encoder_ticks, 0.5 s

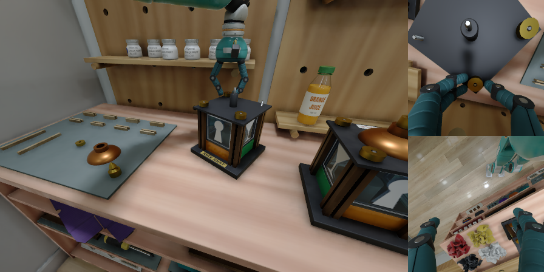R joints 109 108 -72 133 122 -97 -39, 269 -326 386, 0 0 -100, 0 100 0, 126, tips 0 -75 146, 12 74 147, -12 74 147. L joints 78 58 -64 63 -93 88 151, 574 355 183, 0 0 -100, -65 76 0, 28, tips 0 23 145, 12 -22 146, -12 -23 146. Torso joints 481. Base. Head 45 32. Camera 171 63 318, 60 60 -53, 71 -71 0
3287,3277,1226,3560,3431,939,1603,126,0,-75,146,12,74,147,-12,74,147,2940,2712,1316,2768,995,3051,3767,28,0,23,145,12,-22,146,-12,-23,146,481,0,0,2048,2560,2412

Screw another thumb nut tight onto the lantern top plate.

3286,3276,1224,3559,3430,940,1603,126,0,-75,146,12,74,147,-12,74,147,2948,2716,1294,2767,1009,3038,3924,17,0,19,145,12,-17,147,-12,-15,146,482,0,0,2048,2558,2413
